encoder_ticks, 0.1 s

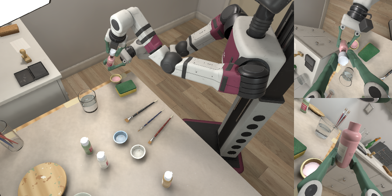R joints 40 7 49 -89 39 -111, 667 -48 96, 70 70 -12, 67 -60 42, 24. L joints 82 -7 55 19 -104 122, 622 -23 211, 32 -28 -90, -94 2 -34, 25. Torso joints 628. Camera 381 719 819, 7 -62 -78, -99 -12 1
2501,2130,2605,1041,2490,788,24,2976,1968,2672,2261,867,3433,25,628

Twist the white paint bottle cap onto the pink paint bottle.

2501,2130,2605,1041,2490,788,17,2977,1969,2670,2262,867,3712,17,628
